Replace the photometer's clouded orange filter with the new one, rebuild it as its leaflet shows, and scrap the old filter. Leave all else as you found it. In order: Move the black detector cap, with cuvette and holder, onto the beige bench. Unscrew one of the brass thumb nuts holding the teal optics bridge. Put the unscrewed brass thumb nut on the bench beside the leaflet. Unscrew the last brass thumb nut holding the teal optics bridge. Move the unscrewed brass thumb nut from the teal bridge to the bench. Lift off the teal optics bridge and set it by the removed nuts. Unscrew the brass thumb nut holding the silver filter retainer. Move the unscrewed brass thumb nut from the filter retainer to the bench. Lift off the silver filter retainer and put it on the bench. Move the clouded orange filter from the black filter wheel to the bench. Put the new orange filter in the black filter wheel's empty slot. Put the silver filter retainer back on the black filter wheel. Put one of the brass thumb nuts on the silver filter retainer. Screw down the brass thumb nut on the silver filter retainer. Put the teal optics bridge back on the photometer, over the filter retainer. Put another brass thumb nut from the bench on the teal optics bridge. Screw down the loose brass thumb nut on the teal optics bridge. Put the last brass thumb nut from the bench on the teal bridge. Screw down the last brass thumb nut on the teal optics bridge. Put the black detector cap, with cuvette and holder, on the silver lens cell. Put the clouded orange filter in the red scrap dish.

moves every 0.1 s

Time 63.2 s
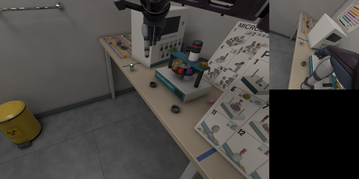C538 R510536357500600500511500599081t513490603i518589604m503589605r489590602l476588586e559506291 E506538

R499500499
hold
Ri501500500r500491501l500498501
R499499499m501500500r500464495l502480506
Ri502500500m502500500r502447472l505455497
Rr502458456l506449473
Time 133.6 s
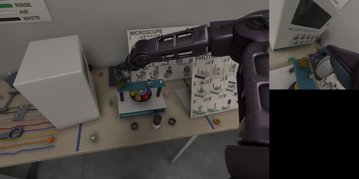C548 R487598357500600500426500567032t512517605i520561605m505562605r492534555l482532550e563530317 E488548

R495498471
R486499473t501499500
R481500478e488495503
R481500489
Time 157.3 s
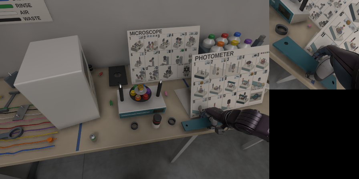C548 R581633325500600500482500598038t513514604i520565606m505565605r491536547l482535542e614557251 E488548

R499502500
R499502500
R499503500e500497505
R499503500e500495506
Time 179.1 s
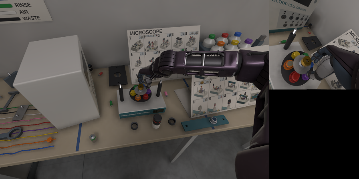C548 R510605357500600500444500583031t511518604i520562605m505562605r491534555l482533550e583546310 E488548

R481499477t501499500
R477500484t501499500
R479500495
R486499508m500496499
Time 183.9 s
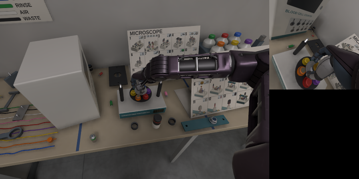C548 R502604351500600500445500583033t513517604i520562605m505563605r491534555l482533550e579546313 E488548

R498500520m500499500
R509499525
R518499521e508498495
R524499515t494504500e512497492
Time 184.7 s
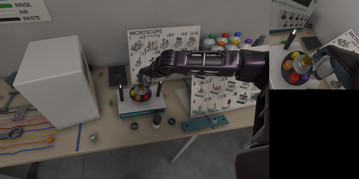C548 R510604357500600500445500583031t511518604i520562605m505562605r491534555l482533550e583546309 E488548

R481499477t501499500
R477500483t501499500
R479500495
R486499508m500495499
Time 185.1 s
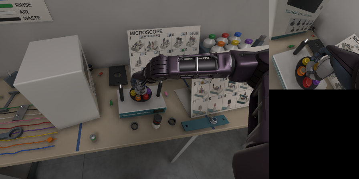C548 R503604351500600500445500583033t512517604i520562605m505563605r491534555l482533550e579546313 E488548

R498499520m500499500
R509500525e500497500
R518500521e506496496
R524499515
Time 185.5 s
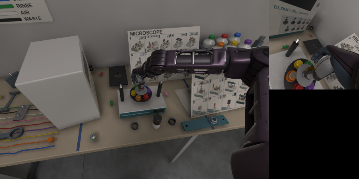C548 R505605360500600499444500583041t523509605i520562605m505562605r491534555l482533550e579546314 E488548

R522500505t490509500
R513501492t493512499
R500500479t498503500
R488498473
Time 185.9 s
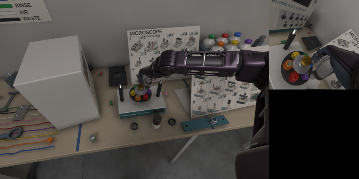C548 R510604357500600500445500583031t512518604i520562605m505562605r491534555l482533550e583546309 E488548

R480499477t501498500
R476500483t501499500
R479500494
R487499509m500497499
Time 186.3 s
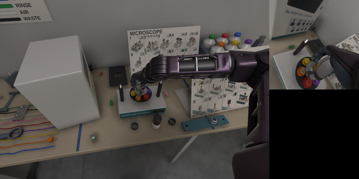C548 R502604351500600500445500583033t512517605i520562605m505562606r491534555l482533550e579547313 E488548

R499499520
R510500525e499496500
R518499521
R523499515
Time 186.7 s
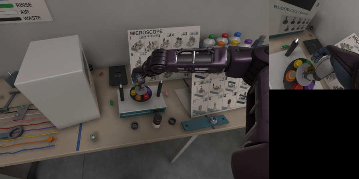C548 R505604360500600499444501583042t520507605i520562605m505561605r491534555l482533550e579545314 E488548

R520500505t492512499
R512501491t497508499
R500499478t499502500
R490498474t501499500
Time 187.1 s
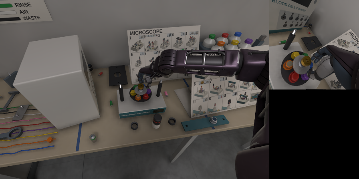C548 R510604357500600500444500583031t512518604i520562605m505561605r491534555l482533550e583546309 E488548

R487499487
R489500503
R494500505i500496499
Ri500499500
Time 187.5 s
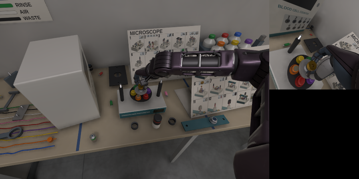C548 R507604355500600500444500583032t513517604i520561605m505562605r491534555l482533550e581546311 E488548

hold
Ri500501500
Rt500505500i500495500m500495500
R499500500
Ri500495500m500495500
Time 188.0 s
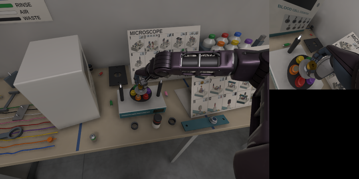C548 R507604356500600500444500583025t513520604i520557605m505557605r491534555l482533550e581546312 E488548

Rt500501500i500495500m500495500
Rt500499500i500497500m500495500
Rt500504499i500498499m500499499
R499499499500499500500t501511498i499497499m500498499r500500498l500500498
R499499499500492500500t501517496i499494498m500496498
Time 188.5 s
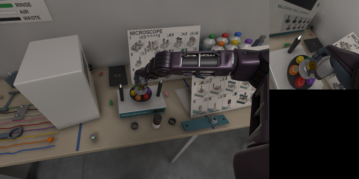C548 R506604356500600500444500583022t513520604i520555605m505556605r491534555l482533549e581546311 E488548

R499499499500483500500m500494498r500500497l501500498
R500500499500473500500t501515496i499492498m500493497l501501498
R499500499500464500500r500500498
R499499499500460500500r500500498l500500498
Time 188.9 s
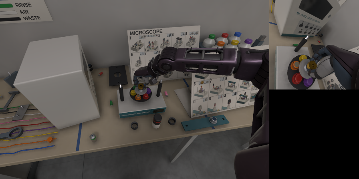C548 R507604356500600499417501556021t513522604i520555605m505555605r492534552l482534547e582546311 E488548

R499499499501460500500r500500498l500500498
R499499499501472501500e495508504
R499499499500488501500t502515496r500501498l500500498
hold
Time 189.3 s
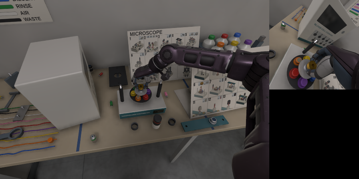C548 R506605355499600500402499520021t513522604i520555605m505555605r492534550l482534545e580550312 E488548

hold
Rr500501498l500501499
R499498499
R499497499
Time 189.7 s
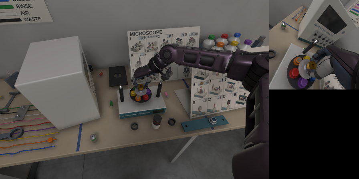C548 R506605356499600500402499519021t513522604i520555605m505555605r492535548l482534543e580550312 E488548

R499496499
R499495499
R499494499
R499493499
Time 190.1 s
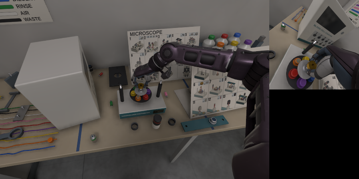C548 R506603356499600500402499519021t513522604i520555605m505555605r492535547l482534543e580549312 E488548

R499493499
R499494498
R499496498
hold
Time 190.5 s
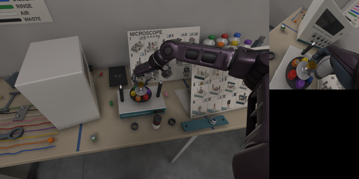C548 R506601355499600500402500519021t513522604i520555605m505555605r492535547l482534543e580548312 E488548

hold
R497492495500498499500
R494486489500496499500
R487493479501493500500
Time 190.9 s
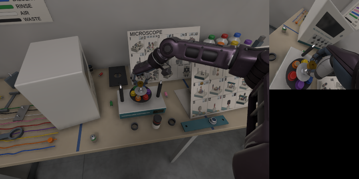C548 R505598353500600500401500517021t513522604i520555605m505555605r492535547l482534543e580547312 E488548

R481505469500489500500e498499501
R478516463500485500500
R476523461500481500500
R477527461500479500500
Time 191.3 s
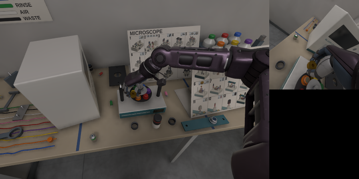C548 R496603339500600500400500495021t513522604i520555605m505555605r492535547l482534543e578548314 E488548

R477530462500479500500
R478533464500479500500
R479535465500480500500e478518510
R481536468500483500500e477517509
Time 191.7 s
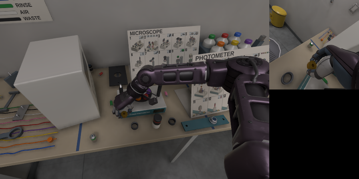C548 R487617324500600501407500464021t513522604i520555605m505555605r492535547l482534543e569556318 E488548

R484536472500487500500
R488533480500492500500
R492528487
R496522493500499500500
